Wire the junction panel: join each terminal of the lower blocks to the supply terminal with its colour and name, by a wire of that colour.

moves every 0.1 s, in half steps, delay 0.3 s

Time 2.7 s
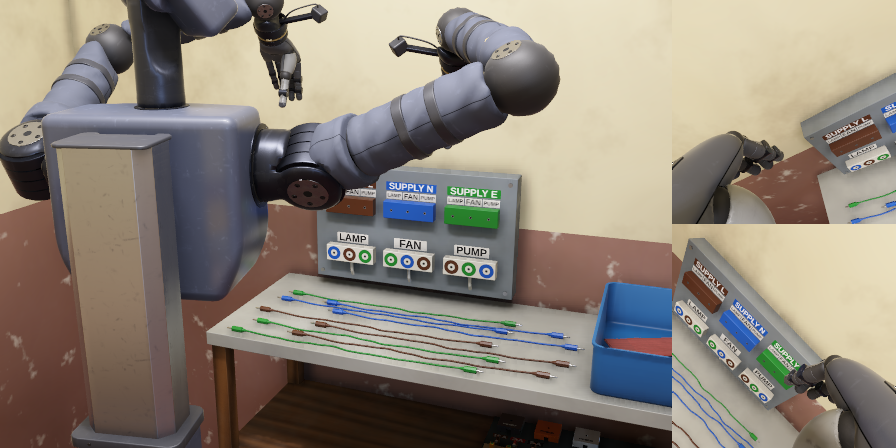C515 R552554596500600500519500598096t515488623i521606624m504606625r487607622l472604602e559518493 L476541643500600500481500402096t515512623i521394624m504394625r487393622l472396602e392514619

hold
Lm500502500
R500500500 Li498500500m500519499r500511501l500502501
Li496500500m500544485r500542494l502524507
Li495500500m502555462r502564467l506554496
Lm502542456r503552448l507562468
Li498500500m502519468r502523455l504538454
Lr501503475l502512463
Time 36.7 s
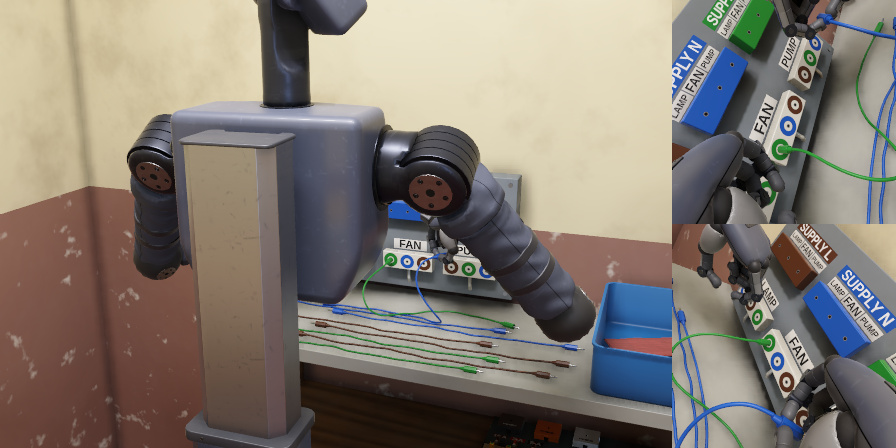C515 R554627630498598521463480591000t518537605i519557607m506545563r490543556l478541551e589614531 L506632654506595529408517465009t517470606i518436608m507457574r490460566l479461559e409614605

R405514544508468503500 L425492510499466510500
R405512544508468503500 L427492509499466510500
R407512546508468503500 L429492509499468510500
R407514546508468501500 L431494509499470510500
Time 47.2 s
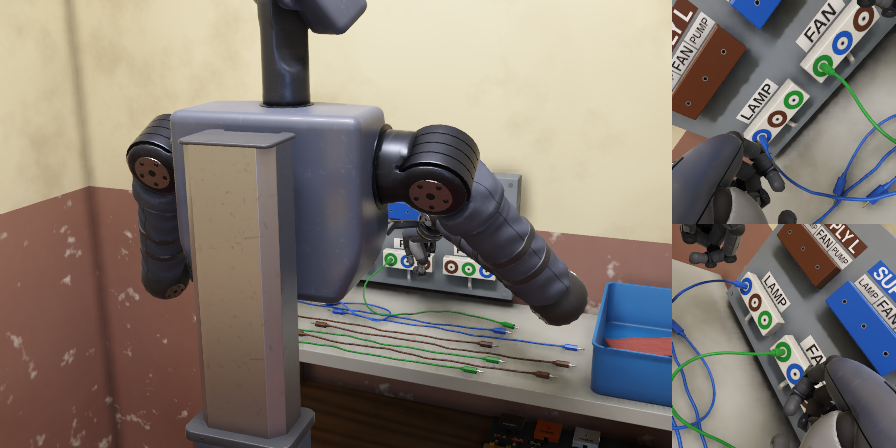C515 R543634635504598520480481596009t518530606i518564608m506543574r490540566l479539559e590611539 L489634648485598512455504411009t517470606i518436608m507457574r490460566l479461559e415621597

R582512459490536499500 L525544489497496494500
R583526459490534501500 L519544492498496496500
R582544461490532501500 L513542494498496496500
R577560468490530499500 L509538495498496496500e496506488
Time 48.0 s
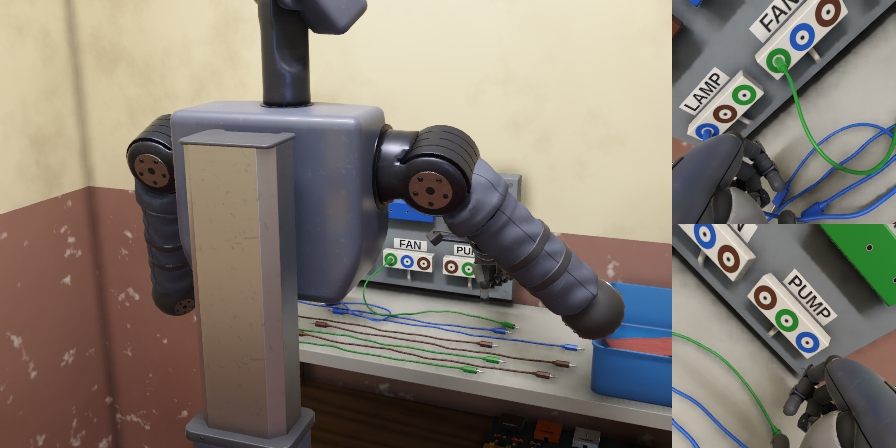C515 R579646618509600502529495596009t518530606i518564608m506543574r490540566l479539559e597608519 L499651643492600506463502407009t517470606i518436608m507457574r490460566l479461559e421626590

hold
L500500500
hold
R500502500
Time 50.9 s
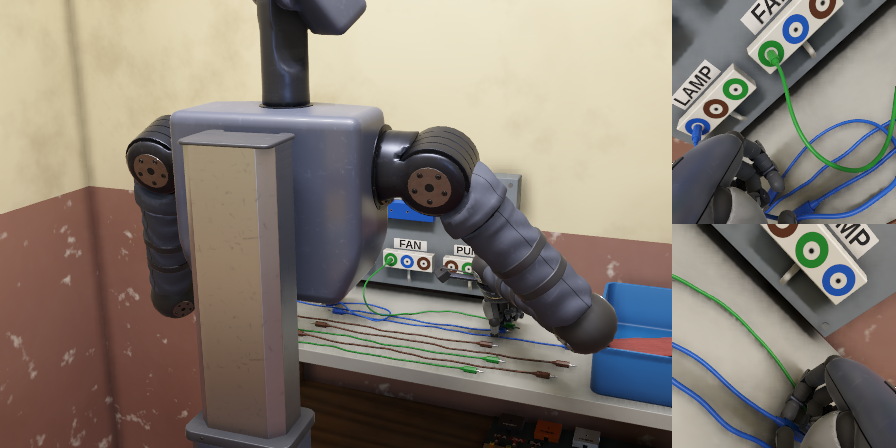C515 R583664616510600500536496593000t517537604i519556607m506543570r491540562l479539556e593612515 L500653643493600506463503407009t517470606i518436608m507457574r490460566l479461559e421627589

R502482498t504522486m500500497r499501497l500501498
R500462500
R498446500
R500446500i505478484m500501498r500501499l500501499
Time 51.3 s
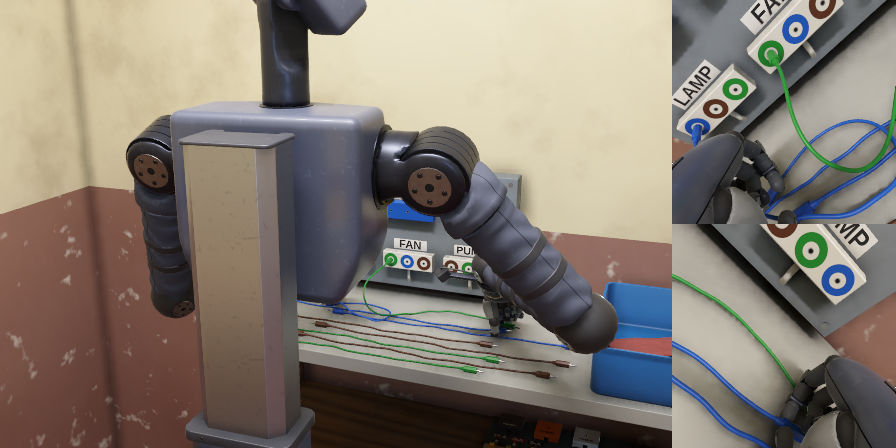C515 R583663615510600500536497593000t517537605i519556607m506543566r491540559l479540553e594612515 L500654643493600506463503407009t517470606i518436608m507457574r490460566l479461559e421627589

R500456500
R500474500
R500490500m500501500r500502499l500500499
hold
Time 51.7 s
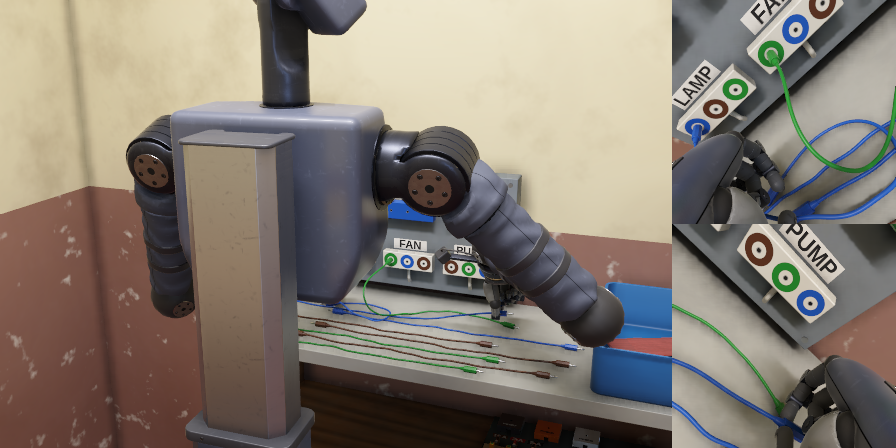C515 R583654615510600500536496593000t517537605i519556608m506543564r490541557l478541552e596610516 L500653643493600506463503407009t517470606i518436608m507457574r490460566l479461559e421627589

hold
R492492503502494500500
R483482506504484501500
R473474511506474501500
R468468514508468501500
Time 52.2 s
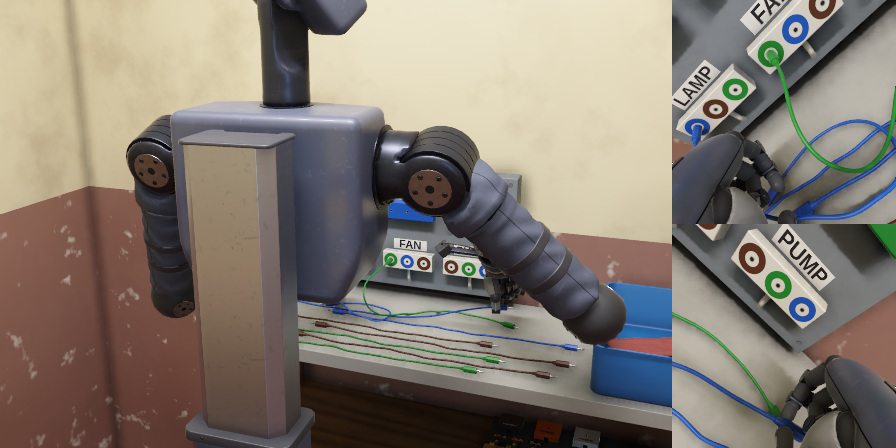C515 R583650615510600500536497593000t517537605i519556608m506545563r490543556l478542551e597609516 L500654643493600506463503407009t517470606i518436608m507457574r490460566l479461559e421627589

R464466515508466503500
R462466515508464503500e519476506
R460472517508464503500
R458478517508464503500
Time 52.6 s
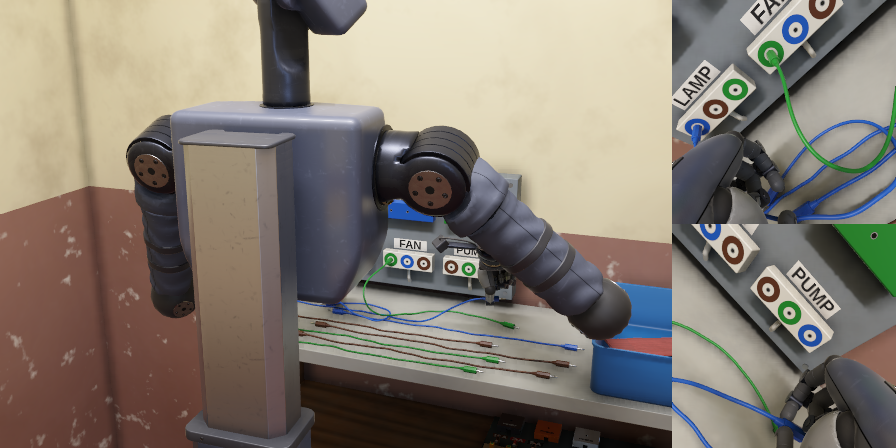C515 R578645618509599506520493598000t517537605i519556608m506545563r490543556l478542551e599607516 L500654643493600506463503407009t517470606i518436608m507457574r490460566l479461559e421627589

R458482519508464503500
R456488520508464503500
R454494522510464503500
R453500524510464503500
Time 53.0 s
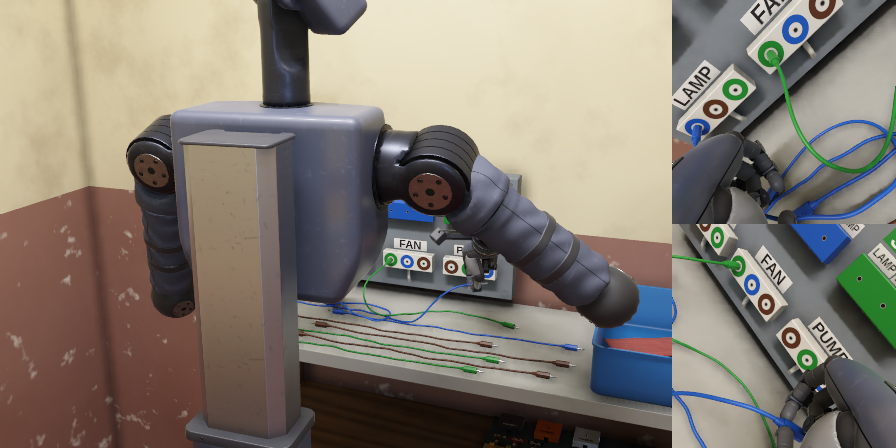C515 R569639622505599514493487599000t517537605i519556608m506545563r490543556l478542551e602603518 L500654643493600506463503407009t517470606i518436608m507457574r490460566l479461559e421627589

R453502524508464501500
R451502524508464501500
R451502524508464503500
R453502524508464503500
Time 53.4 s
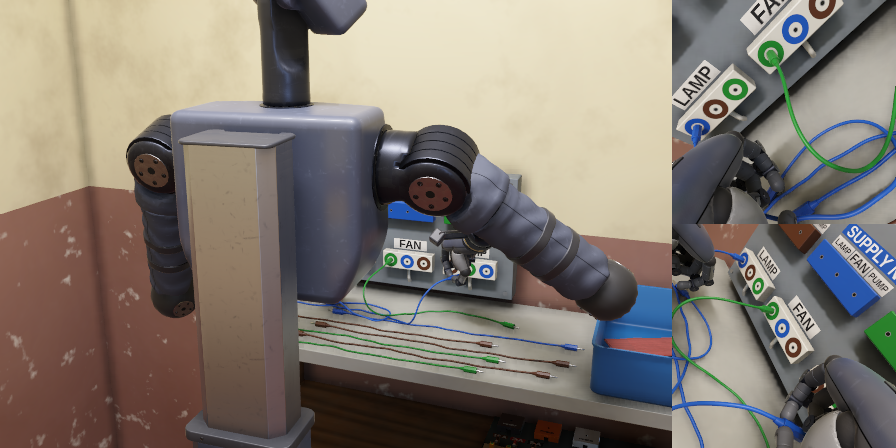C515 R559638627499598521467480592000t517537605i519556608m506545563r490543556l478542551e602602523 L500654643493600506463503407009t517470606i518436608m507457574r490460566l479461559e421627589

R453502524508464503500
R453502524508464503500
R453502526508464501500
R453504530510466501500
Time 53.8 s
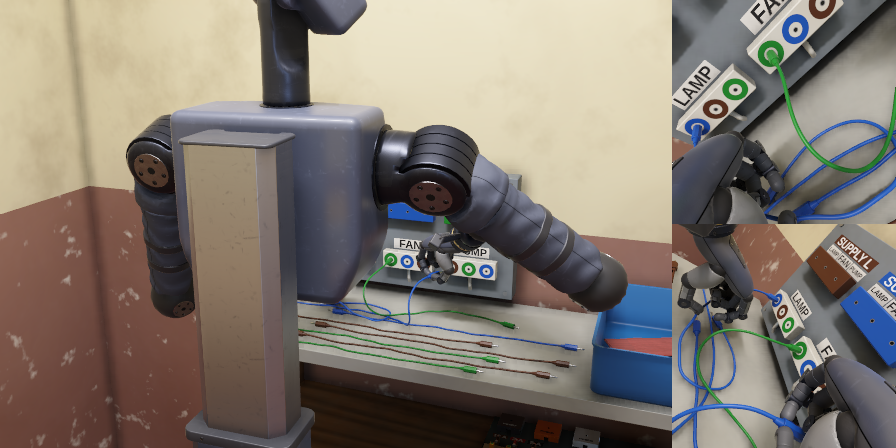C515 R548638632491596525444474579000t517537605i519556608m506545563r490543556l478542551e601601531 L500654643493600506463503407009t517470606i518436608m507457574r490460566l479461559e421627589

R457510542510466503500
R465518555508466503500
R475518556506474501500
R485514544504484499500 L500500500
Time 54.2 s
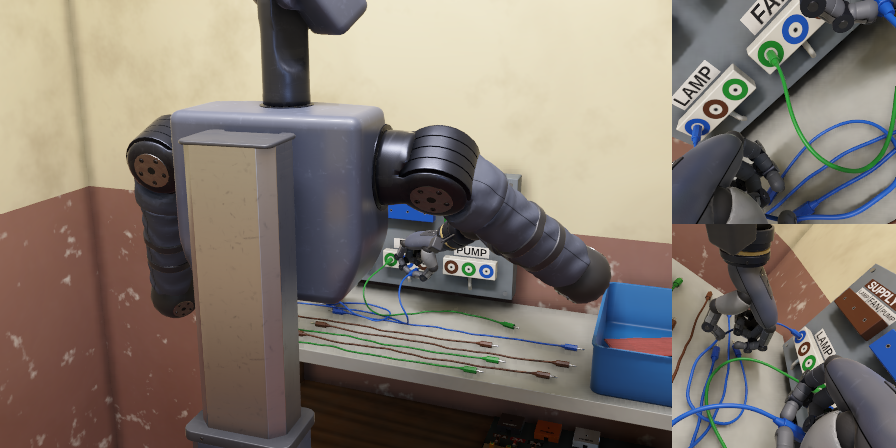C515 R538639639483594528426469560000t517537605i519556608m506545563r490543556l478542551e598602540 L500654643493600506463503407009t517470606i518436608m507457574r490460566l479461559e421627589

R495508523
R501504506502498500500
R502500500
hold
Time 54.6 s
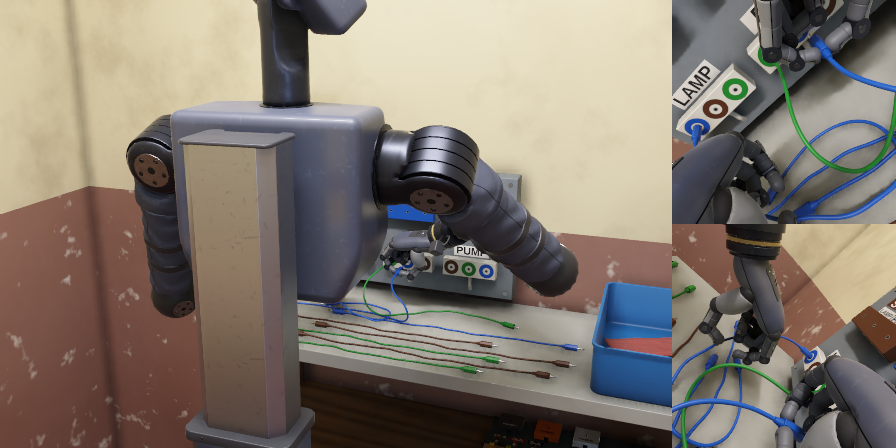C515 R532642650476593528416466543000t517537605i519556608m506545563r490543556l478542551e589604553 L500654644493600506463503407009t517470606i518436608m507457574r490460566l479461559e421627589

R500500502 L500502502
R506498513 L506506513500504498500
R511498525 L511514521500508498500
R514498530 L508528515
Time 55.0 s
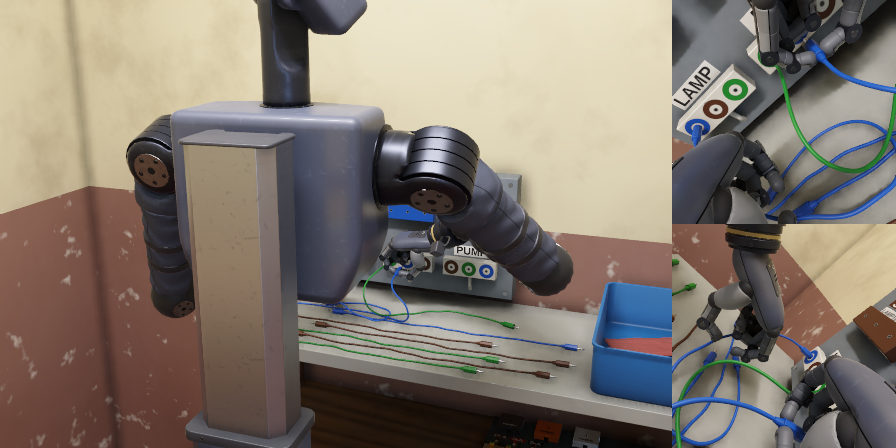C515 R532643651476593529416465542000t517537605i519556608m506545563r490543556l478542551e588604554 L500653643493600506463503407009t517470606i518436608m507457574r490460566l479461559e421627589

R514500530 L501536504
R511498525502500500500 L494530487
R506498515 L491522475502500500500
R503498506502502498500 L493520481
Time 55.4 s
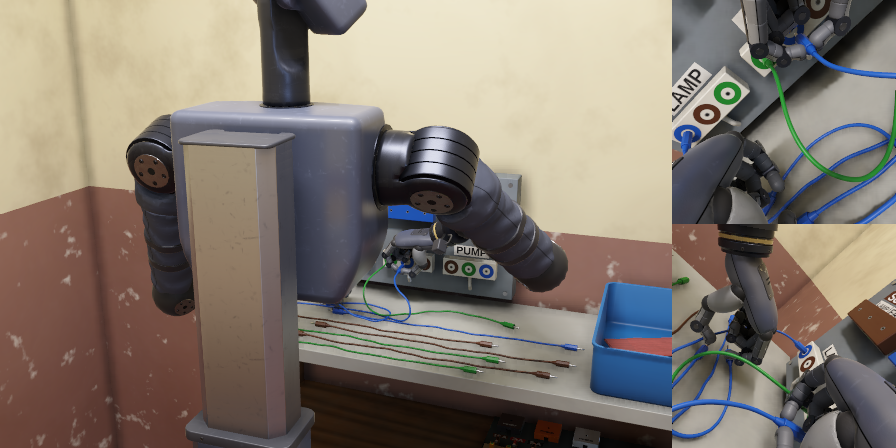C515 R534642655476593529416465542000t517537605i519556608m506545563r490543556l478542551e586603557 L501657646494600506460503408009t517470606i518436608m507457574r490460566l479461559e422627590

R502498504504502498500 L498520496
R507494505506502497500 L500516502
R511488507508502497500
R511488509508504497500 Lr500499500
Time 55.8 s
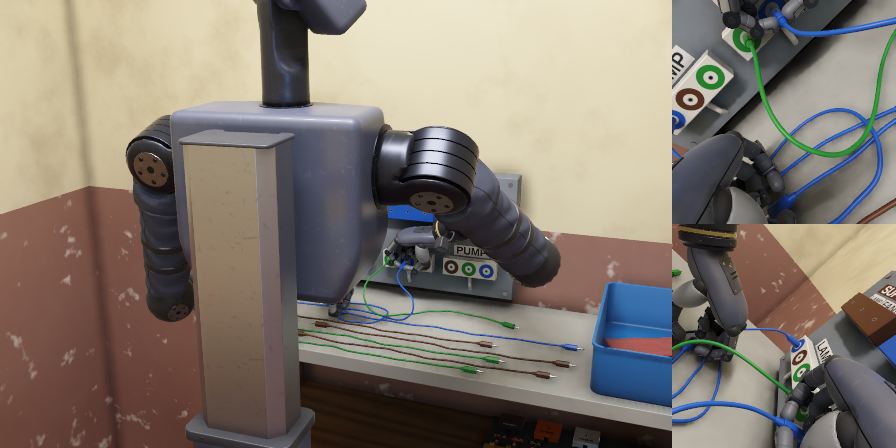C515 R535642658476592529416465541000t517537605i519556608m506545563r490543556l478542551e584603560 L500662643494600506460503408008t517470606i518436608m507457574r490460566l479461559e420628586

R511492511506504497500 Lt501501501
Lt502501502
R509494507504502499500
hold
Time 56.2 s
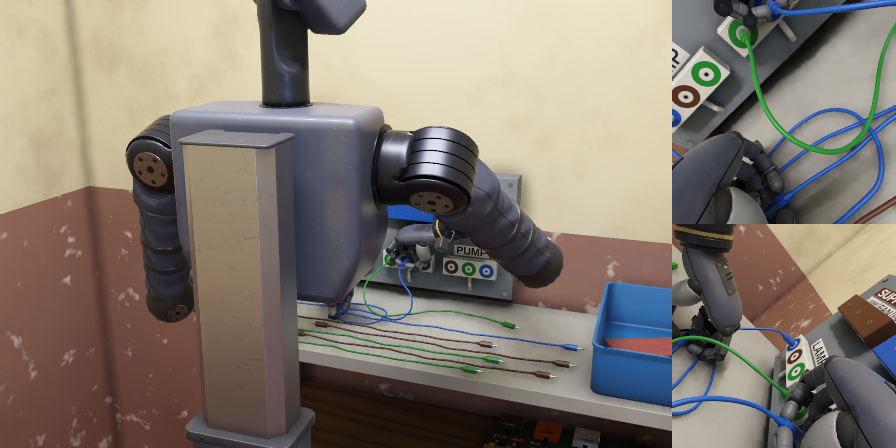C515 R536641659478592534416465541000t518537605i519556608m506545563r490543556l478542551e585603559 L500664643494600506460503408008t517469605i518436608m507457574r490460566l479461559e420628586

hold
Lt502502502
hold
Lr501500501
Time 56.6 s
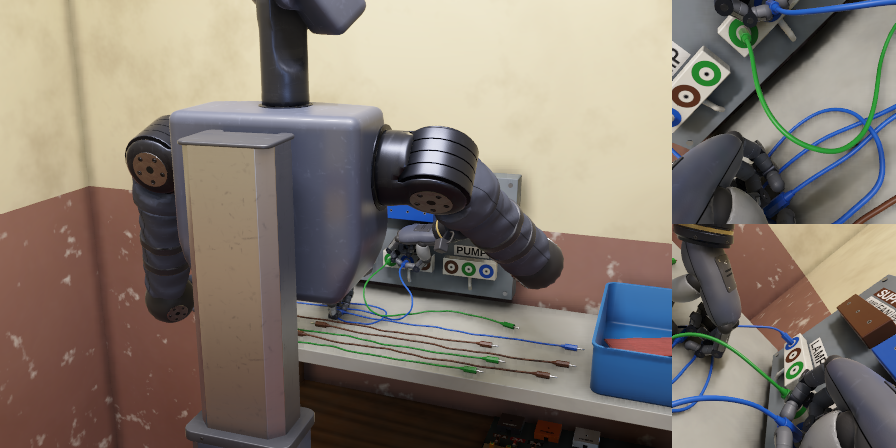C515 R537641660480591536416465541000t518537605i519556608m506545563r490543556l478542551e585603559 L500664643494600506460503408007t517469606i518436608m507457574r490459566l479461559e420628586

Lt502503502
hold
hold
Lr500501500
hold
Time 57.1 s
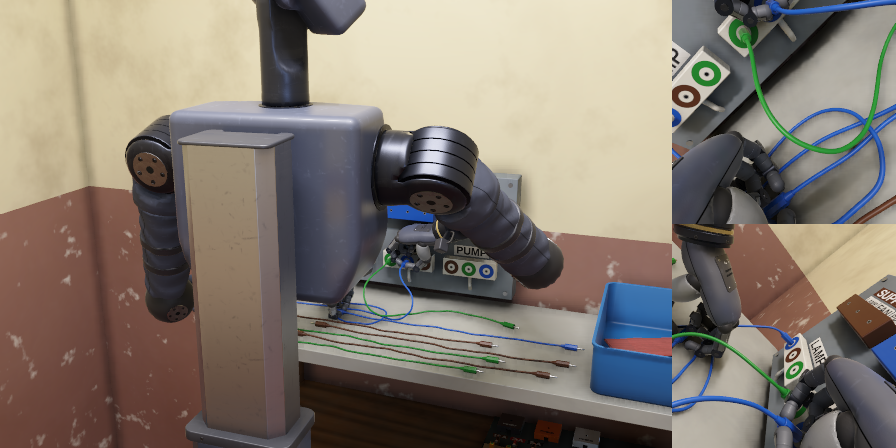C515 R537641660480591536416465541000t518537605i519556608m506545563r490543556l478542551e585603559 L500663643494600506460503408007t517469606i518436608m507457574r490460566l479461559e420628586

Lr499500500
Lt502503502
hold
Rt502519488i504480485 Lt501500502i500502500
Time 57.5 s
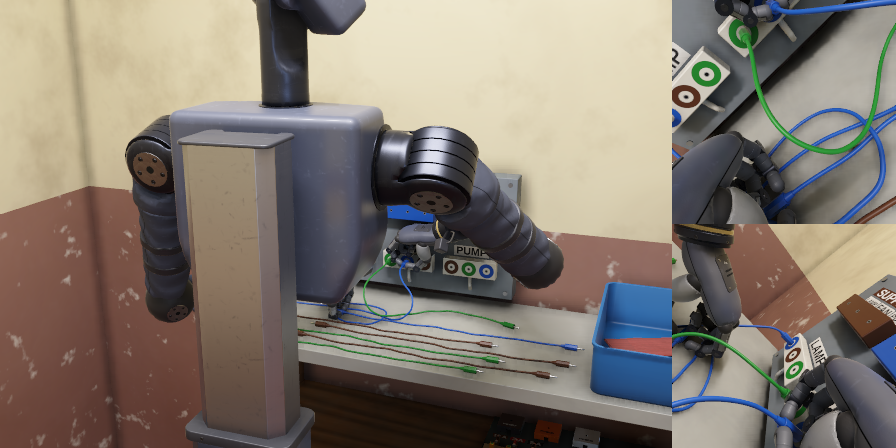C515 R537641660480591536416465541000t518537605i519556608m506545563r490543556l478542551e585603559 L500663643494600506460503408008t517469606i518436608m507457574r491460567l479461559e420628586

R504496501t501509496i502491495 Lt500496501i500505500
R500498498t500499500i500500501 Lt500496500
R498500496t500498500i499502500 L500506500i501505500
Rt500497500i498503499 Lt501497500i501505500
R497502494500498500500t500496500i499504499 Li501505500
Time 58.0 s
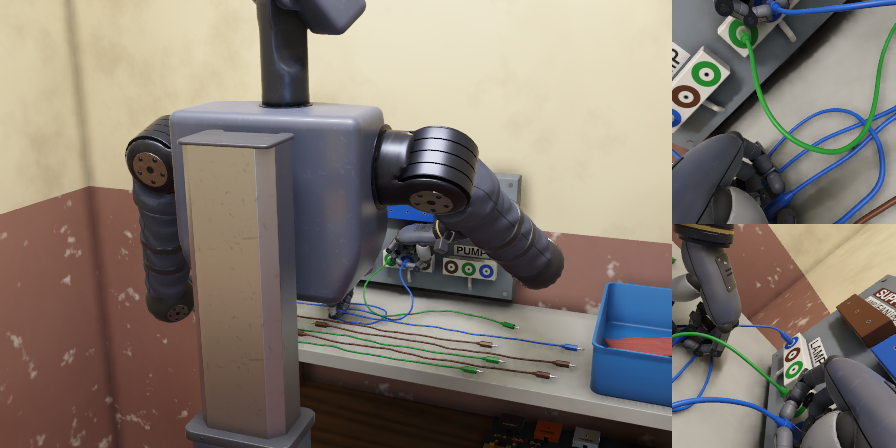C515 R537641660480591536416465541000t517536606i520556609m506545563r490543556l478542551e585603559 L500663643494600506460503408005t517468607i518439608m507457574r490460567l479461560e420628586

R495500491502494498500t501496501 Lt501499499i500502499r500500499
R495500489502494498500t501499500i500503500m500500502r500499501l500499501e509494495 Lt502489494i502511494m500500498r500500497l500499498
R495500489502496498500m500499505r500499502 Lt503480488i504519487m500500497l500500497
Rt500501500m500498507r500498506l501498505 Lt504477486i505521485m500500497r500500497l501500497
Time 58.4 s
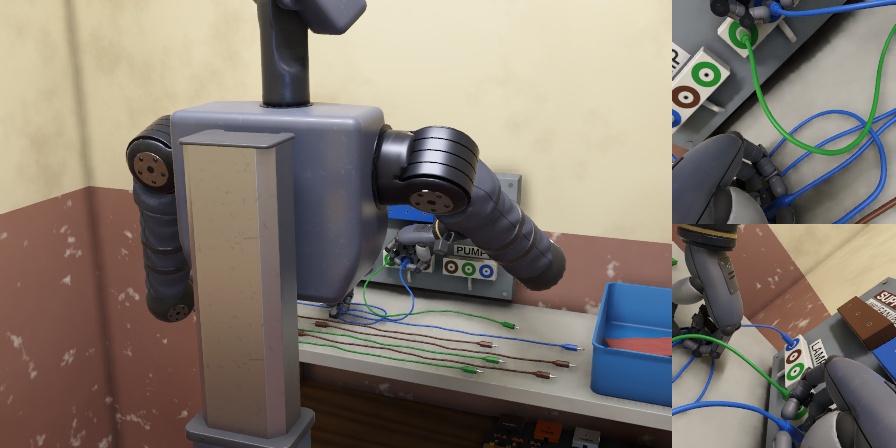C515 R536641659480591536416465541006t517532606i518560608m506545563r490543556l478542551e586603558 L500663643494600506460504408002t517466607i519443608m507457574r490460567l479461560e420628586

R500500498500498500500m500499507r500499504l501499504 Li504521485m500500497r500500497l501499497
R500500500m500500506r500499507l501499506 Lm500500497r500500497l501499498
Lm500500497r500500497l500500498
Rr500499504l500499504 Lm500500497r500500497l500500498
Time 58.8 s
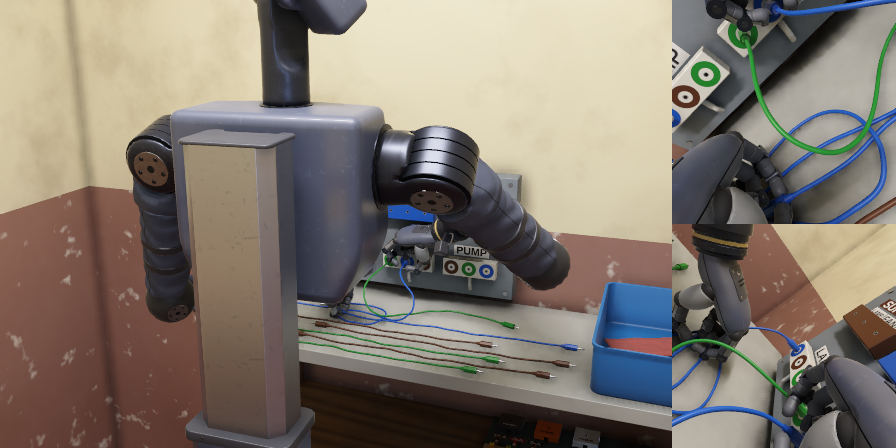C515 R536641657480591537414466538007t518532606i518563608m506543569r490541560l478540554e587603557 L500664643494600507460504408000t517464604i519444607m507456571r490460563l479461557e420628586

Rm500500501l500500502
Rt500505500i500494499r500500501l500500501 L500500500t504478486i505522484m500500497r500499497l500499498
L500486500
L500468500m500500497l500499498
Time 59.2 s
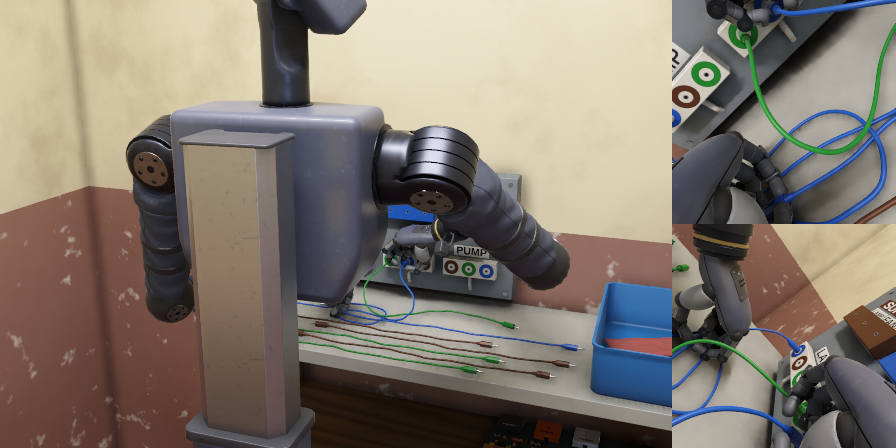C515 R535641657480591537414466537007t518532606i518563608m506544573r490540565l478539559e587603557 L500664643494600507460504408000t517463605i519444607m507456567r490460560l479460554e419628586

Ri501495500 L498448500
Ri501495500 L500444500m500499498r500499499l500499499
Rt500501500 L500454500e505492520
R500500502t500503500i501495500 L500470500
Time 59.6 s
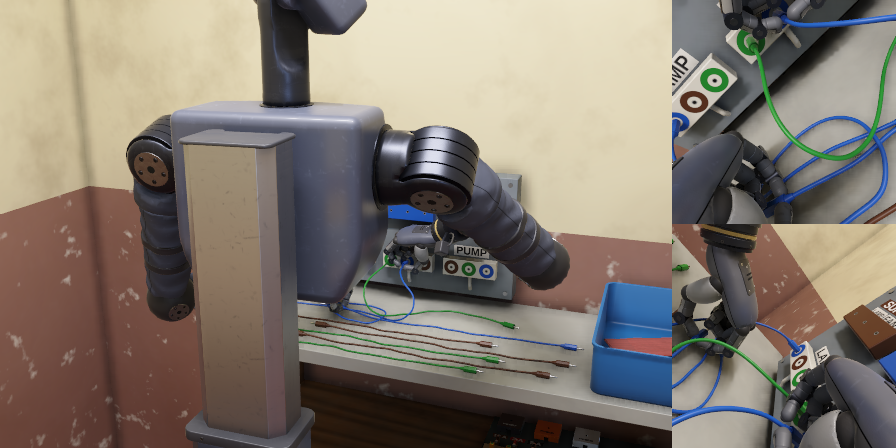C515 R535641657480591537414466537000t518536606i518557608m506543574r490540566l478539559e587603557 L500659643494600506460503408000t517463605i519444608m507456564r490459557l478459552e420628586

R503500508t500501499i500498499 L498486502r499499499
R508498513t501510494i502490494m500500498r500500498l501500498
R512498517t502519488i503483487m500500497r500500497
R514496518t503524483i506478482m500500497l501500497
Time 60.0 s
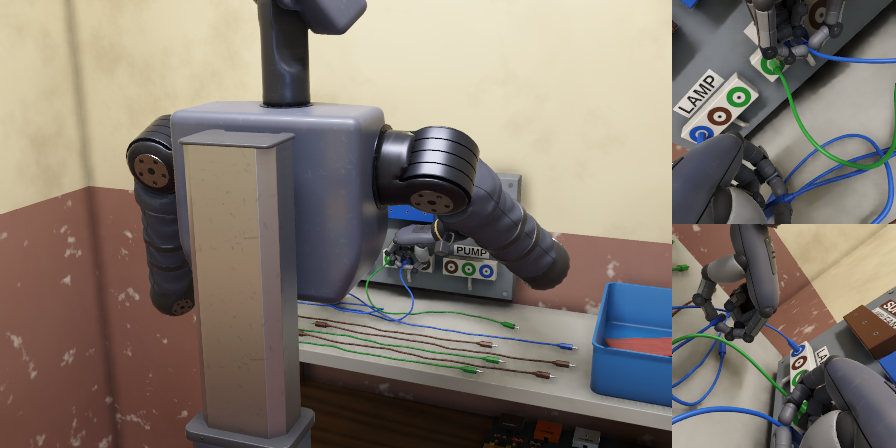C515 R535641657479591536414466537000t518537607i520553609m506544574r490540566l478539559e587603557 L500651643494600506460503408000t517463605i519444608m507455563r490459557l478458551e421626589

R517496520t502523484m500500497r500500497
R517496520t502522485m500500497r500500497l500500498
R516496518i505478482m500500497l500500498
R514496516m500500497r500500497l500500498
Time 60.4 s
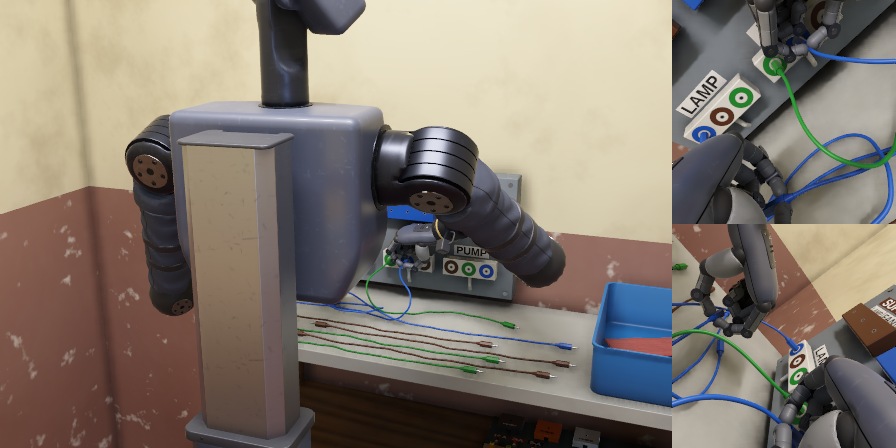C515 R536641658479591536414466537000t519539605i519553608m507544571r490540563l479539557e586602559 L500650643494600506460503408000t517463605i519444608m507455563r490458556l478458551e421626590

R509496511
R507498505m500500497r500501497l500501498
L502502502
R507498505m500500497l500501498
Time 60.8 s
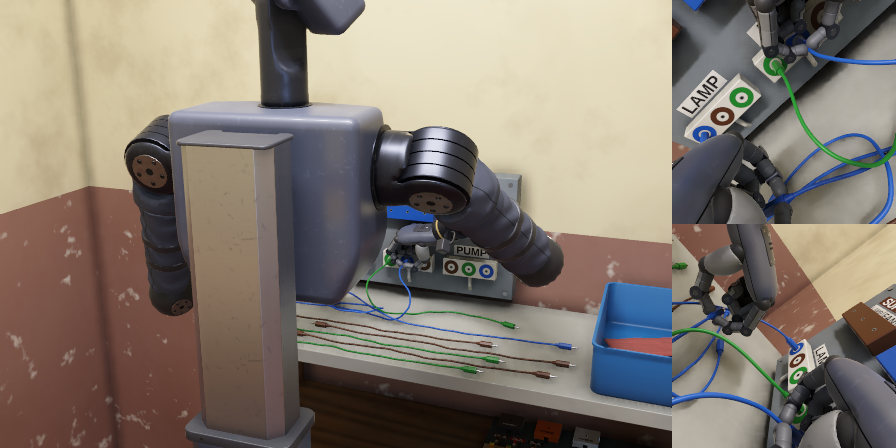C515 R536641659479591536413466537000t520539605i519552608m507544567r491540560l479539554e586602559 L500650643494600507460504408000t517463605i519444608m507455563r490458556l478458551e421626590

Rm500501498r499501498l500501498
hold
R504498503t502521486i505479483r499501499
R500498500t500512493i502489491m500499503r500499502l500500501
R499500496t499499500i500503498m500500506r500499506l500499503
